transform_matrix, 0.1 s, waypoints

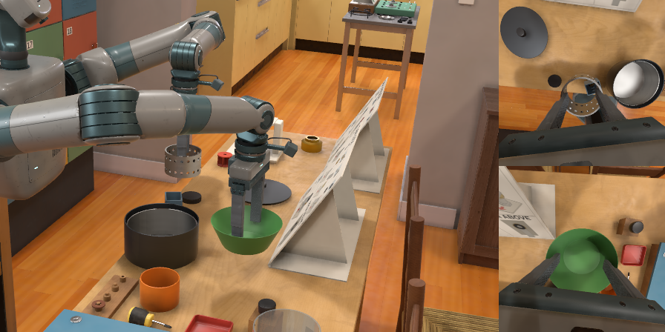R 655 -112 155, 1 0 -100, -15 -99 -1, 107. L 419 182 190, 0 0 -100, 20 -98 0, 65. Base. Camera 898 -1445 846, -17 91 -37, 98 21 6
right matrix: 0.989 -0.146 0.008 0.655 -0.146 -0.989 0.004 -0.112 0.007 -0.006 -1.000 0.155; gripper: 0.107
left matrix: 0.980 0.197 0.000 0.419 0.197 -0.980 -0.004 0.182 -0.001 0.004 -1.000 0.190; gripper: 0.065
base: 0.000 0.000 0.000

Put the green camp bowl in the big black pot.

right matrix: 0.988 -0.154 0.001 0.542 -0.154 -0.988 -0.003 -0.085 0.001 0.003 -1.000 0.162; gripper: 0.112
left matrix: 0.981 0.196 -0.001 0.419 0.196 -0.981 -0.002 0.182 -0.002 0.002 -1.000 0.191; gripper: 0.069
